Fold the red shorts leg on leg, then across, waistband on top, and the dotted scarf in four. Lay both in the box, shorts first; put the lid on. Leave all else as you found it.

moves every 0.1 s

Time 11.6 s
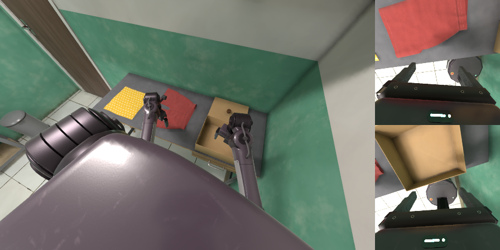C558 R554658314500600500581500441110e553620225 L457676361500600500581500441110e459624270 E536559

R500499498 L500499499
B501502501
B503507502
B506514504
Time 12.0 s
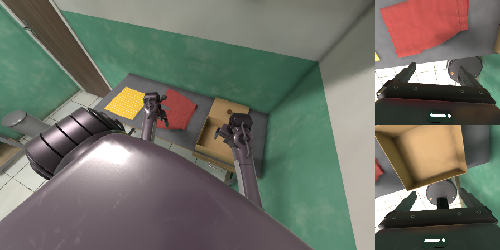C558 R553657314500600500581500441110e553620225 L457676362500600500581500441110e459624271 E536559

R499500501 B509522507
B512529509
L498501501 B514535511
B516540512
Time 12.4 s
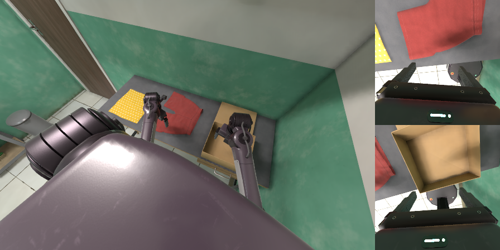C558 R554658314500600500581500441110e554620223 L457676361500600500581500441110e460624269 E536559

B518545514
B520549515
B521553516
B522555517
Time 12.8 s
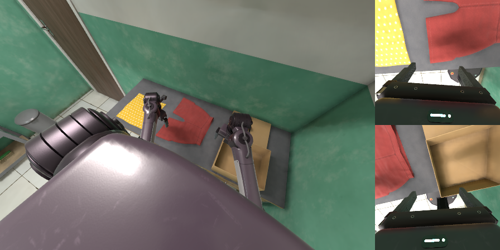C558 R554658314500600500581500441110e555620222 L457676361500600500581500441110e461624268 E536559

B522557518
B523558518
B523558517
B523557517
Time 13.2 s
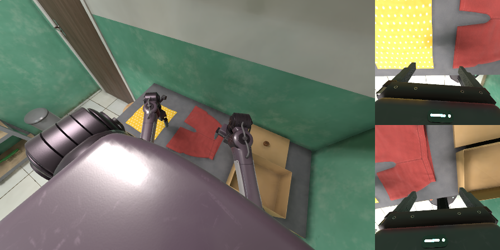C558 R554658314500600500581500441110e553620225 L457676361500600500581500441110e460624270 E536559

B522555517
B521552516
B519549515
B517544514
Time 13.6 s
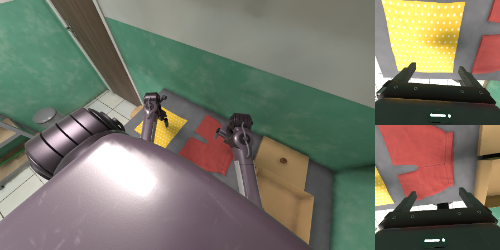C559 R554658313500600500581500441110e555620221 L457676360500600500581500441110e461624267 E536559

B516539513
B514534511
B511528508
B508521506
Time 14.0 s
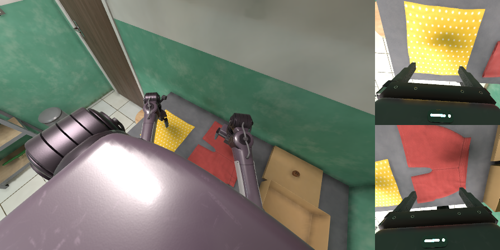C559 R554658313500600500581500441110e555620222 L458676360500600500581500441110e461624268 E536559

B506514504
B503507502
hold
hold
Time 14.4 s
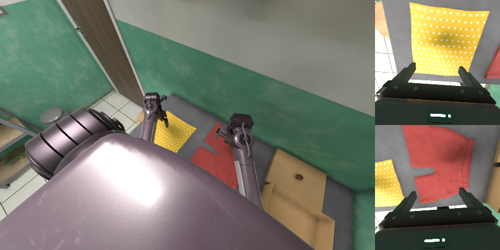C558 R554658313500600500581500441110e554620224 L457676360500600500581500441110e460624269 E536559

hold
hold
hold
hold
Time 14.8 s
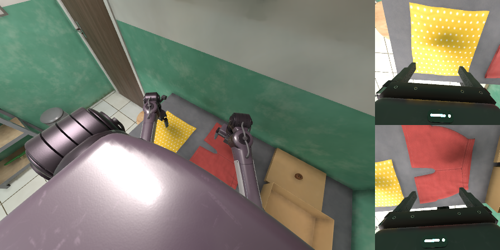C558 R554658314500600500581500441110e553620225 L457676361500600500581500441110e459624270 E536559

hold
hold
hold
hold
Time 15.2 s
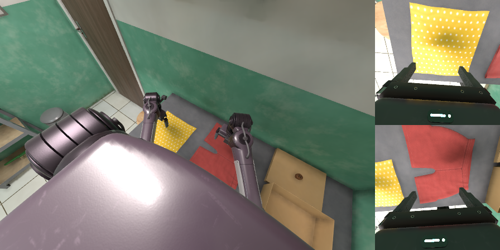C558 R554658314500600500581500441110e553620225 L457676361500600500581500441110e459624270 E536559

E490500
E465499
E432499
E404498
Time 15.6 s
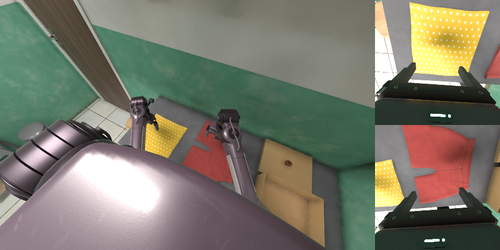C558 R538658322500600500590500456110e554620234 L435676351500600500590500456110e453624262 E526558

E391498
E397498
E423499
hold
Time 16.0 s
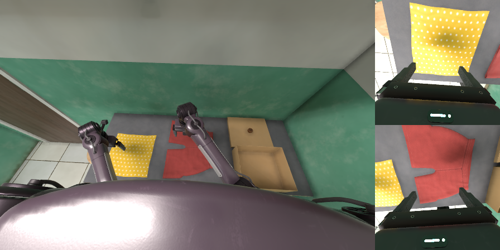C558 R499658328500600500600500496110e548620254 L392676313500600500600500496110e445624239 E502558

hold
hold
hold
hold
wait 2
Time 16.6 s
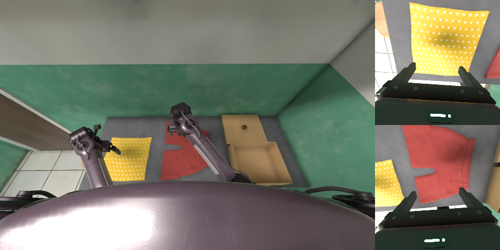C558 R495658328500600500600500500110e547620256 L389677309500600500600500500110e445624237 E500558

R508498505501500500494 L515495512501500500494
R515498511501500500488 L528491525501500500488
R518498513501500500500 L534489531501500500500
R518498513501500500483 L534489530501500500488
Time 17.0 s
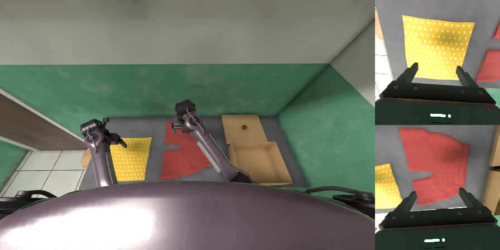C558 R501657333500600501600500500102e548620257 L401673320500600501600500500093e444624239 E500558

R517498513502500500500 L534490530502500500500
R515498511 L530491527
R509498506 L518493516
L507497504
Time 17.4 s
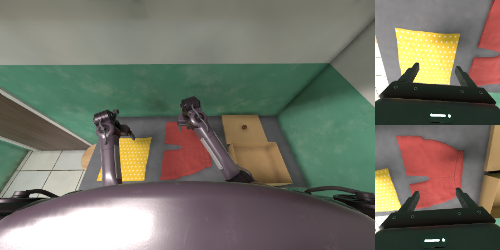C558 R506657337500600503600500500093e549620258 L410670329500600502600500500093e443624243 E500558

R501499499500500500494 L502499499501500500494e496500503
R506499502501500500500 L510496508
R513498509501500500494 L524492521501500500495
R517498513501500500500 L533490529501500500500
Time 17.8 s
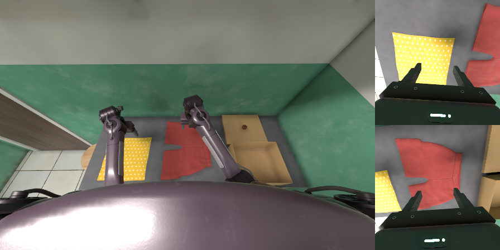C558 R509656340500600504600500500081e550620259 L418668336500600504600500500082e442623247 E500558

R517498514501500501494 L534490530501500500493e496494526
R517498513502500501500e498498504 L533490530501500500500e497492530
R516497512502500500494e498498504 L533490529502500500495e501491531
R516497511 L533489528e506490531
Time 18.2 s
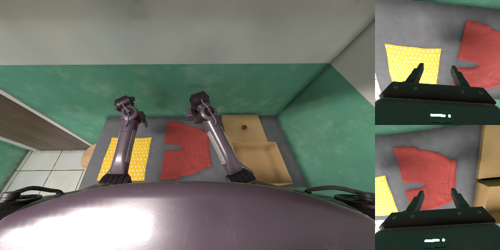C558 R516656346500600506600500500069e550619260 L432664349500600505600500500070e440620257 E500558

R517497512501500500494 L533489528502500500494e510488532
R517498512502500500500 L533489529e513487532
R517498513502500500495 L533489530501500500494
R517498513 L534489530502500500500
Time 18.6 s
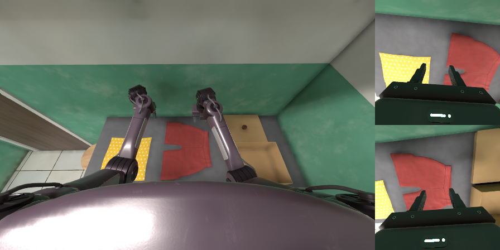C558 R523655352500600507600500500058e551618262 L446660363500600507600500501058e445615270 E500558

R517498513501500500494 L533490529502500500494
R517497512502500500500 L533490528
R516497512502500500494 L533489528502501500495
R516498512 L533489529
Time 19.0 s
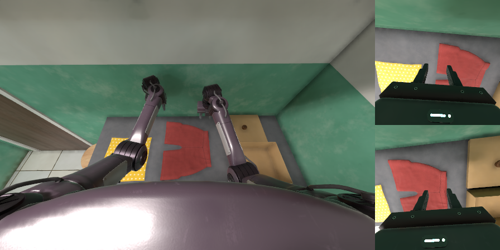C558 R529654357500600509600500500046e552617265 L459657374499600509600501500047e454607282 E500558

R516497512501500500500 L532489528502500499500
R512498508 L523492519
R505499502501500500500 L509496506501500500500
hold
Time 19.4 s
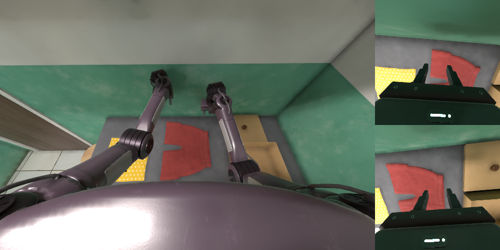C558 R534654361499599510600501500046e552616267 L468654383500599510600500500047e459598289 E500558

hold
L498499498
hold
R500500500
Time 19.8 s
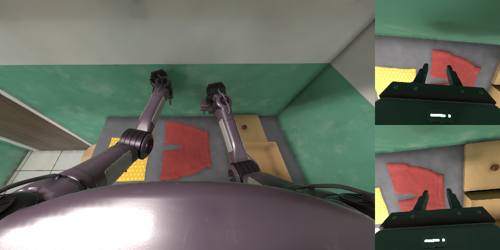C558 R534654361500599510600500500046e553616267 L468654383500599510600500500047e460598289 E500558

R500503500e499501504 L500503499e501499504
R500508499e499507504 L500508498e501505503
R500514498e499514504 L499513497e501512503
R499519498e499518504 L499518498e501516503
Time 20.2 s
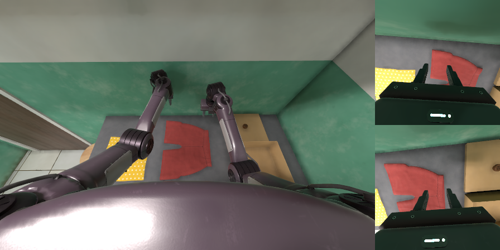C558 R534654361500599510600500500046e552615268 L468654383500599511600500500047e460597289 E500558

R499523499e500519503 L500523499e502517503
R500524499e501519503 L500524499e502516503
R501523499e501519503 L500522498e502516503
R500520499e500518503 L500519498e501517503
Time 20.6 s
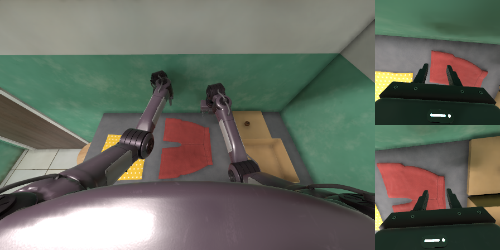C558 R534656361499599510600501500046e553615267 L468656383500599510600500500047e460597289 E500558

R500517498e499518504 L499517498e500516503
R500518498e499518504 L499518498e501516503
R500520499e500518504 L499519498e501516503
R500519499e500518504 L500518498e501516503
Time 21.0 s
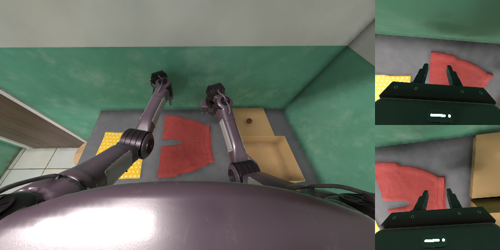C558 R534656361500599510600500500046e552615267 L468656383500599510600500500047e460597289 E500558

R500518499e500518504 L500518498e501516503
R500519499e500518503 L500519498e501516503
R500518499e500518503 L499518498e500516503
R500517499e500518504 L499517499e500516503
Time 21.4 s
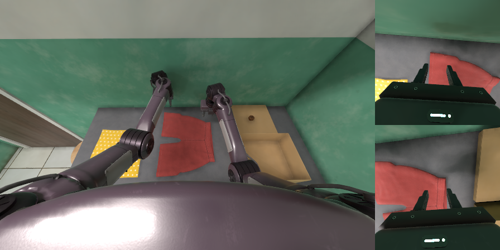C558 R534656361499599510600501500046e552615267 L468656383500599510600500500047e460597289 E500558

R500518499e500518504 L500518499e500516503
R500519499e500518503 L500519498e501516503
R500518499e500518503 L499518498e501516503
R500518498e500518503 L500518498e501516503
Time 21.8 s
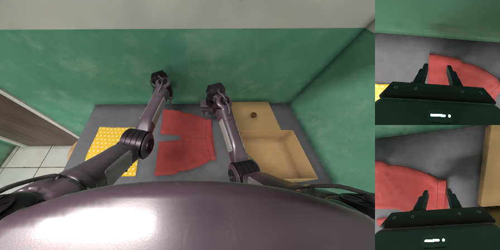C558 R534656361499599510600501500046e553616268 L468656383500599510600500500047e460598289 E500558

R500517498e500518503 L500517498e500516503
R499514499e499517504 L500513498e500516503
R499509499e499513505 L499508499e499512503
R500503499e499505504
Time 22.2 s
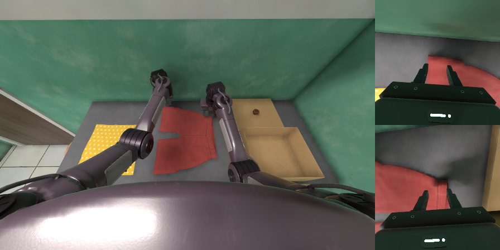C558 R534654361499599510600501500046e552616268 L468654383500599510600500500047e460598289 E500558

hold
hold
hold
hold
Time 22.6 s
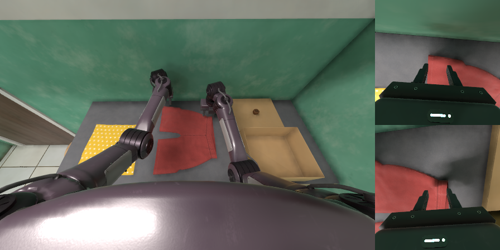C558 R534654361499599510600501500046e552616268 L468654383500599511600500500047e460598290 E500558

R500511502 L500511501
R500522505500500499500 L501522504
R500523506 L502523503
R500518504 L502518501
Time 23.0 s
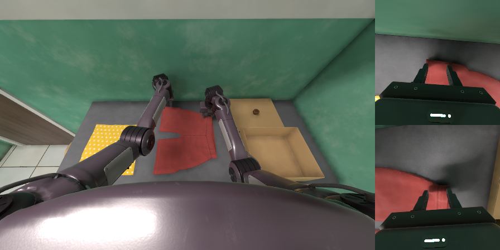C558 R534661363500599510600500500046e553615269 L468661385500599510600500500047e461596291 E500558

R500513500 L500513500
R500510499 L499509498
R500507499 L499506497
R500504499 L499505498
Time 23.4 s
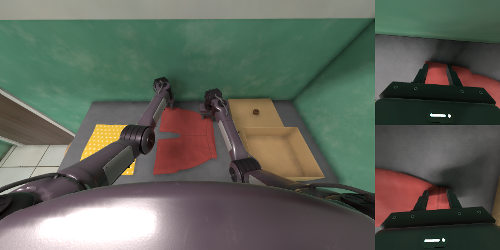C558 R534666364500599510600500500046e554615269 L469667385500599510600500500047e462595292 E500558

R500502499
hold
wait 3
R500500498 L499499497
hold
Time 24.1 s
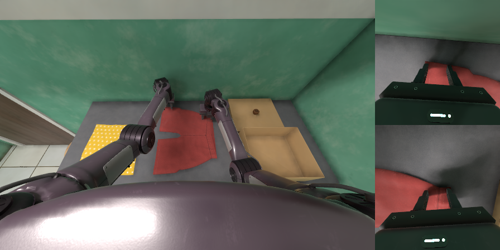C558 R534667364500599510600500500046e554615269 L468667385500599511600500500047e462595292 E500558

L499499497
hold
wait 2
R500501498 L499500498
R500502498 L499501498
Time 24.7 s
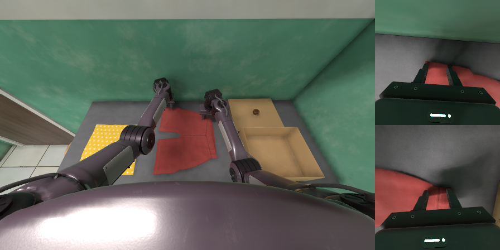C558 R534667363500599510600500500046e554615269 L468667385500599511600500500047e462595292 E500558

R500503499 L499502498
hold
hold
R500502498500500500493 L499501498499500500492
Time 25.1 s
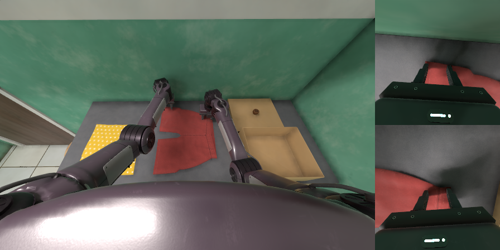C558 R534667364500599511600500500046e554615270 L468667385500599511600500500047e461595293 E500558

hold
hold
R500502498499500500504
hold
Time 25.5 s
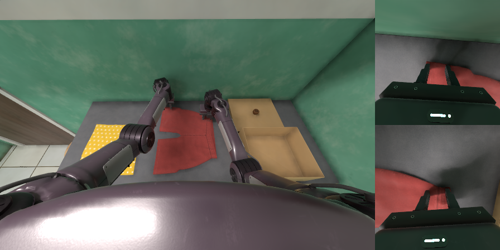C558 R534667364501599511600499500039e554615269 L468667385500599510600500500039e461594293 E500558

hold
R499502499500500501494 L500501497500500500495
R498502499 L501501497
R497502498500500500490 L503501498500500499494
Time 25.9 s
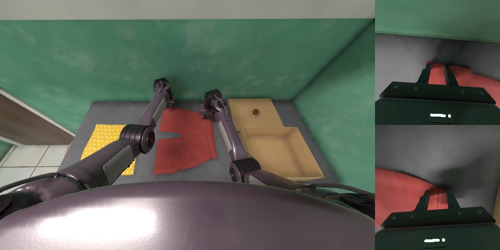C558 R534667364500599510600500500040e554615270 L468667385500599510600500500034e461594293 E500558

R496502499 L503501498
R496502499500500500490 L503501498500500500494
R496502499500500501490 L503501498
R496502499500500501490 L503501498500500500495
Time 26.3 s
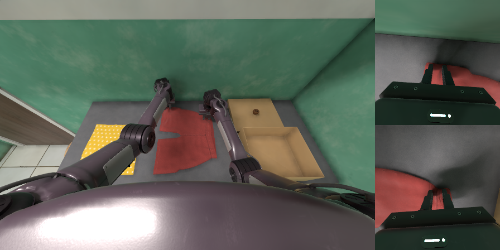C558 R533667364501599511600499500021e554615270 L469667385500599510600500500022e462594293 E500558

R496502499500500500496 L504501498
R496502499500500500490 L503501498500500500493
R496502499 L504501498
R496502499500500501497 L503501498500500499497
